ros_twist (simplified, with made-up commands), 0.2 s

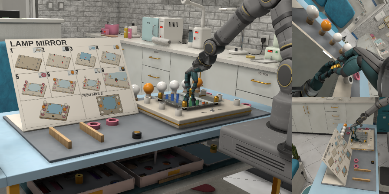R 555 -30 910, 0 0 -100, 100 -6 0, 10, tips 12 25 104, 20 46 105, 5 49 105. Base. Camera -549 951 1234, 80 -55 -24, -56 -83 4

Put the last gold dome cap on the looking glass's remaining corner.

twist: {linear: {x: -0.001, y: 0.001, z: 0.003}, angular: {x: 0.00, y: 0.00, z: 0.00}}
gripper: {position: 0.000}
thumb: {thumb_x: -0.010, thumb_y: -0.038, thumb_z: 0.011}
index: {index_x: 0.005, index_y: 0.015, index_z: 0.005}
middle: {middle_x: 0.000, middle_y: 0.014, middle_z: 0.004}
cmd_vel: {linear: {x: 0.000, y: 0.000}, angular: {z: 0.00}}
